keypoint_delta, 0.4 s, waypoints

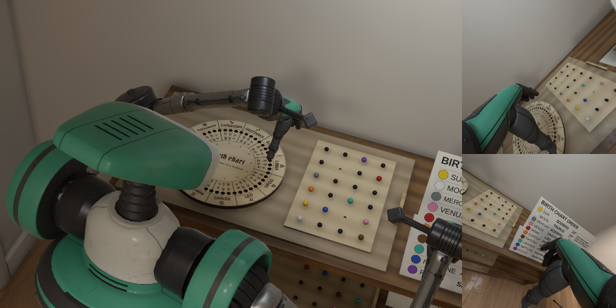R 458 1177 867, 0 100 0, 53 0 85, 81, tips 15 -12 123, 18 106 124, 4 63 112, -13 69 117, -27 82 109. L 178 1178 1189, 0 100 0, -53 0 -85, 96, tips 15 12 123, 21 -106 124, 4 -106 125, -13 -107 122, -28 -104 102. Base. Camera 1414, 4 72 69, 100 -5 0

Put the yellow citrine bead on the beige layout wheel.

R500500500505500508495500493t500500500i498500500m502481463r503471453l505456451 L500500500 B500500500
